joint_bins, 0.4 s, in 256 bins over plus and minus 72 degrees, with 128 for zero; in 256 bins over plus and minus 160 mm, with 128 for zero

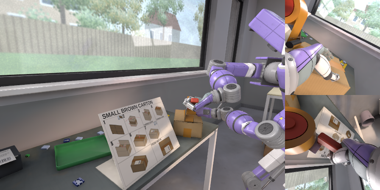R joints 122 1 -110 91 24 -92 -37, 623 31 290, 84 -47 25, 44 34 -83, 0, tips 35 66 101, 20 38 69, 6 37 67, -10 35 62. L joints 67 3 -85 92 -35 -47 145, 451 -274 127, 22 -91 -36, -97 -16 -19, 60, tips 15 -9 124, 21 -84 126, 4 -84 125, -10 -84 121. Torso joints 406. Base. Camera 816 808 477, 1 -98 -22, -100 -1 2

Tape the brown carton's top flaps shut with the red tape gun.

124 122 128 119 126 129 126 0 128 127 127 128 128 128 128 128 128 128 128 128 128 128 128 128 128 128 128 159 128 128 128 128 128 128 128 128 128 127 127 128 128 128 128 128
